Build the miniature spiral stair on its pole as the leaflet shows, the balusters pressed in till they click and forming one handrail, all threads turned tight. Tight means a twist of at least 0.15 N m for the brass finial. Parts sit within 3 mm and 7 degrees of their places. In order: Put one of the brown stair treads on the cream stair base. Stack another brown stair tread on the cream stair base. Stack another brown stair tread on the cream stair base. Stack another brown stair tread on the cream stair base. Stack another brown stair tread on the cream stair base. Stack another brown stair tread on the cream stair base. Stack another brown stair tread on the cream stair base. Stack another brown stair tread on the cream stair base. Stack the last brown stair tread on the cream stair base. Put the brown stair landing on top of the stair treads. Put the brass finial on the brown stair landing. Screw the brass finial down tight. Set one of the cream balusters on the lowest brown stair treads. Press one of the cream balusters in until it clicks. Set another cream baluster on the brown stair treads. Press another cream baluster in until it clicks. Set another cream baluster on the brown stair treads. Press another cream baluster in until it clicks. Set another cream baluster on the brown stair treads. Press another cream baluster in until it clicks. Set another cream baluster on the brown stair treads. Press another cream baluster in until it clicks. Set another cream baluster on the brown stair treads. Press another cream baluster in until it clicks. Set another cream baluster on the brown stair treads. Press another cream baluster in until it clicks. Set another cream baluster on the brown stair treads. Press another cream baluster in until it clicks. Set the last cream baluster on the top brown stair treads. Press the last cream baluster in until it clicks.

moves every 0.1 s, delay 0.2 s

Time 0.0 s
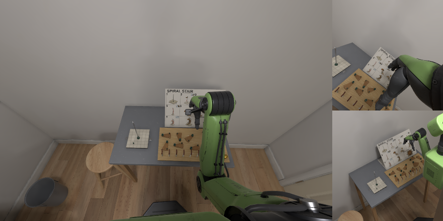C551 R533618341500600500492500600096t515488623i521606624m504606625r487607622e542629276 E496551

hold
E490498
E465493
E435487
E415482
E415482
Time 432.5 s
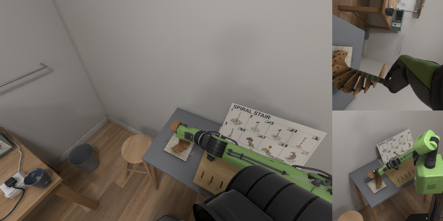C546 R524637356503547588400501502000t518541621i516557624m506544563r490542557e606601273 E471546

Rt498479502i499519501m500500506
Rt500493500i500506500m500499503r500500502
Rt501500500i500499500m500500502r500500501
hold
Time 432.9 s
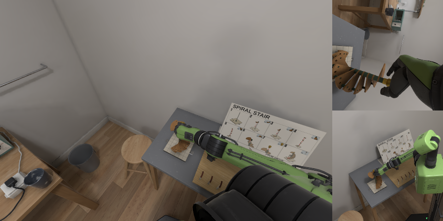C546 R523637356503547588400502502031t515515625i515579625m506543574r490540565e606601273 E471546

Rt500502500
hold
hold
hold
hold
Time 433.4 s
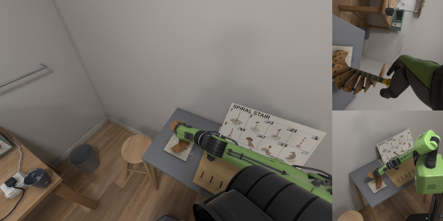C546 R523637356503546589400502502028t515517625i515576626m506543574r490540566e606601273 E471546

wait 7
R500497500
R500490500e500491500
R500482500e499483499
R500476499e500476500
R500473499e502473503
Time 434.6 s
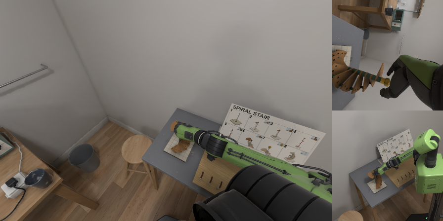C546 R523636356503546589400502502028t515517625i515576626m506543575r490540566e606600273 E471546

R500473500e502474503
R500478500e500478499
R500485500e497485495
Re498494496
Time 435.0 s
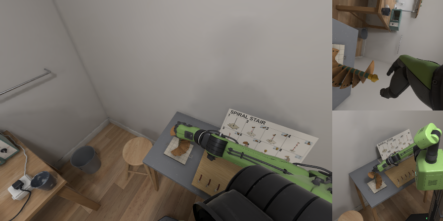C546 R523636356503547588400502502028t515517625i515576626m506543575r490540566e606600274 E471546

hold
hold
hold
R500499500
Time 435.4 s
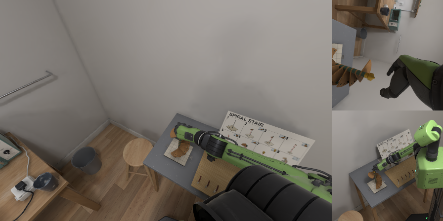C546 R523637356503546589400502502028t515517625i515576626m506543575r490540566e606601273 E471546

R500500499499500501500t500505500i500495500
R502506495495500503500t500512500i500488500
R506514491491501507500t500512500i500488500
R509521487485502510500i500494500
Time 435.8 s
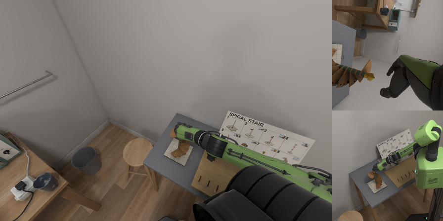C546 R524638355502549587400500502021t515522625i515572626m506543574r490540566e607599274 E471546

R512525482481503512500t501512497i502487497m500500498r500500499
R512526480478503513500t500502500i500496500m500500499r501500500
R513524479478503513500t501509497i501489497m500500499r500500499
R513522478477503511500t502520492i503480491m500500497r500500497
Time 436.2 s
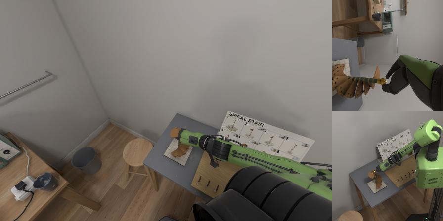C546 R528649348495569572402484508002t516534623i516558624m506544573r490540566e611592274 E471546

R513519477477504511500t500502499i500497499m500500501r499500500
R514518476477505510500t500506498i501495498m500500499r500500499
R514516476476505509500t499492503i498510503m500500502r500500502
R514514476476505508500
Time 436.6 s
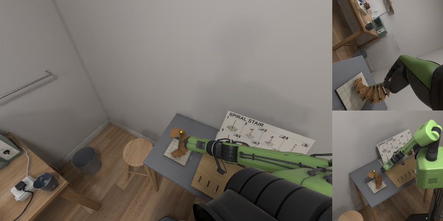C546 R533658337486588546406474521000t516539622i517552623m506543573r490540565e614582277 E471546

R514512476476505507500m500500502
R514510476476505506500
R514508476475506506500i500501501
R514507477475507505500
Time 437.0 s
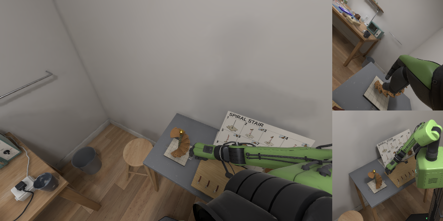C546 R539664326478596515411474537004t515533624i516561625m506544574r490540566e616574282 E471546

R514505477476507504500
R513504479477506503500
R511502482479505502500
R508501486484504501500
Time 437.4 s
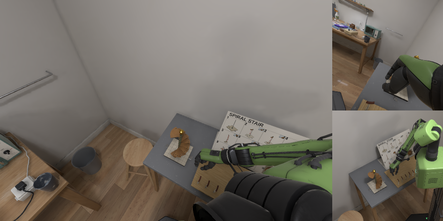C546 R545666315472594483417484553005t515533624i516561626m506544575r490540566e615568287 E471546

R505500491490503500500
R503500496
R501499498499500500500
hold
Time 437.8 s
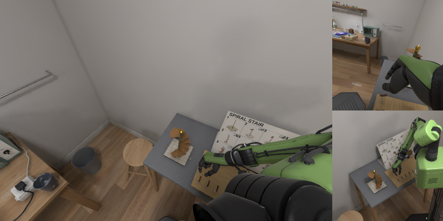C546 R547666310470590469419493559005t515533624i516561626m506544575r490540566e614565290 E471546

hold
hold
hold
R499500501
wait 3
R500503500e500503501
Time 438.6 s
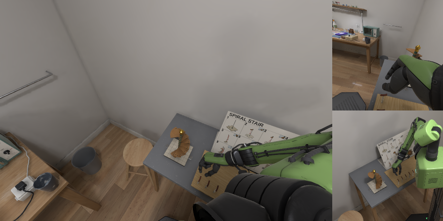C546 R547666310470590469419493559005t515533624i516561626m506544575r490540566e614565290 E471546

R500510500e500510501
R500518500e500518500
R499524500e500522499
R499527500e501524498
R499526500e500524499
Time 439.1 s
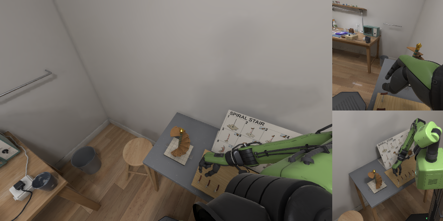C546 R547667310470590469419493558005t515533624i516561626m506544575r490540566e614565290 E471546

R499521500e499522502
R499513501e499514503
hold
hold
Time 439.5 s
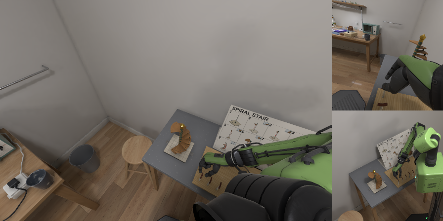C546 R547666310470590469419493558005t515533624i516561626m506544575r490540566e614565291 E471546

hold
R500500499
hold
hold
